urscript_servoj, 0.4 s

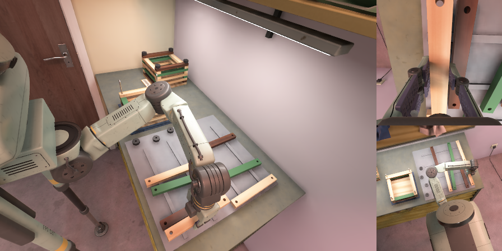R joints -13 109 81 112 -111 -91 78, 531 -318 72, 0 0 -100, -2 100 0, 29. Torso joints 618. Base. Camera 357 -448 674, 41 59 -69, 87 -49 10
servoj([-0.2280, 1.9015, 1.4121, 1.9511, -1.9366, -1.5881, 1.3689])
rq_move(194)
set_torso([0.618])
set_base([0.000, 0.000, 0.0000])

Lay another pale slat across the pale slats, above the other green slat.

servoj([-0.5029, 1.9562, 1.2485, 2.0979, -2.0623, -1.6402, 1.2284])
rq_move(214)
set_base([0.000, 0.000, 0.0002])
